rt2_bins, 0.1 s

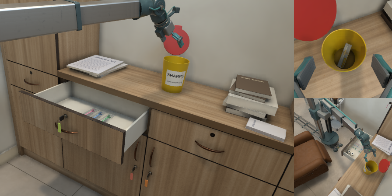R 1056 -347 424, 67 -23 -71, -33 -94 0, 96. Base. Camera 10 -698 653, 83 36 -43, 44 -89 11

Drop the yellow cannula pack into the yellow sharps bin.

0 122 130 133 128 128 128 0 128 128 128
